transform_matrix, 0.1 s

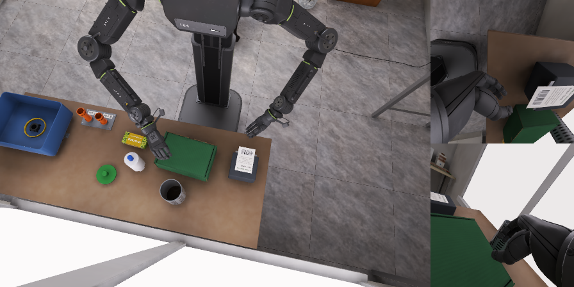R 544 -60 910, 23 40 -89, 76 50 42, 26, tips 13 20 104, 17 58 105, 3 59 105, -10 59 102, -23 61 92. L 368 277 838, 73 -67 -12, 16 0 99, 22, tips 13 -22 104, 18 -57 105, 4 -57 105, -11 -57 102, -23 -59 92. Base. Camera 815 193 1935, -32 -6 -94, -20 98 1
right matrix: -0.611 0.757 0.230 0.544 0.768 0.497 0.405 -0.060 0.193 0.424 -0.885 0.910; gripper: 0.026; thumb: 0.013 0.020 0.104; index: 0.017 0.058 0.105; middle: 0.003 0.059 0.105; ring: -0.010 0.059 0.102; little: -0.023 0.061 0.092
left matrix: 0.664 0.160 0.731 0.368 0.740 0.000 -0.672 0.277 -0.107 0.987 -0.118 0.838; gripper: 0.022; thumb: 0.013 -0.022 0.104; index: 0.018 -0.057 0.105; middle: 0.004 -0.057 0.105; ring: -0.011 -0.057 0.102; little: -0.023 -0.059 0.092
base: 0.000 0.000 0.000

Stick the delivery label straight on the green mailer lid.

right matrix: -0.611 0.758 0.229 0.544 0.768 0.497 0.405 -0.060 0.193 0.423 -0.885 0.910; index: 0.018 0.058 0.105
left matrix: 0.664 0.160 0.731 0.390 0.740 0.000 -0.672 0.277 -0.107 0.987 -0.118 0.837
